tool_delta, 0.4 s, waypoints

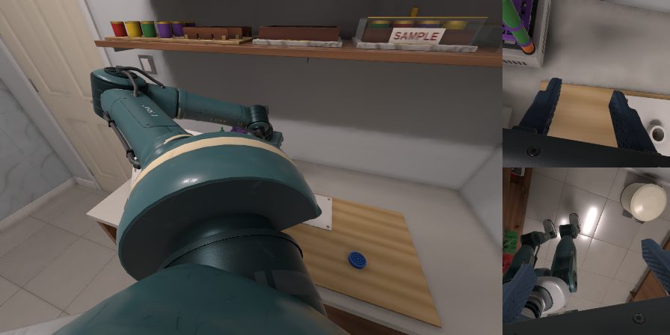R 317 112 -326, 0 100 0, 22 0 -98, 110. L 66 385 593, 24 82 52, 91 -1 -41, 51. Base. Head 77 38. Camera 590, 0 62 79, 100 0 0

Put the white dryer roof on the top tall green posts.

R500500500 L418633552518506478500 E500500
